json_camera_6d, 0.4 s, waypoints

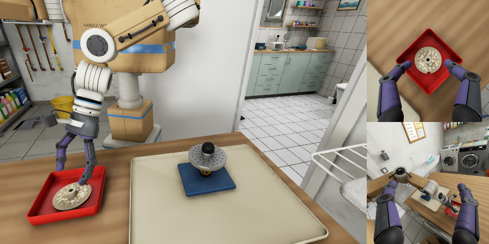R -330 -357 408, 79 47 -39, -61 60 -51, 126, tips 0 -74 146, 0 74 147. L -270 121 441, -27 96 4, -87 -26 42, 69, tips 0 44 146, 0 -42 147. Base. Camera 398, 3 -88 -47
{"right": {"position": [-0.330, -0.357, 0.408], "rotation": [0.003, -0.642, -0.766, -0.613, 0.605, -0.509], "gripper": 0.126, "thumb": [0.000, -0.074, 0.146], "index": [0.000, 0.074, 0.147]}, "left": {"position": [-0.270, 0.121, 0.441], "rotation": [-0.417, -0.077, -0.906, -0.869, -0.257, 0.422], "gripper": 0.069, "thumb": [0.000, 0.044, 0.146], "index": [0.000, -0.042, 0.147]}, "base": [0.000, 0.000, 0.000]}

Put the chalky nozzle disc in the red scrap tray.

{"right": {"position": [-0.330, -0.357, 0.408], "rotation": [0.004, -0.643, -0.766, -0.614, 0.603, -0.509], "gripper": 0.126, "thumb": [0.000, -0.074, 0.146], "index": [0.000, 0.074, 0.147]}, "left": {"position": [-0.242, 0.036, 0.448], "rotation": [-0.421, -0.035, -0.907, -0.873, -0.255, 0.415], "gripper": 0.071, "thumb": [0.000, 0.044, 0.146], "index": [0.000, -0.044, 0.146]}, "base": [0.000, 0.000, 0.000]}
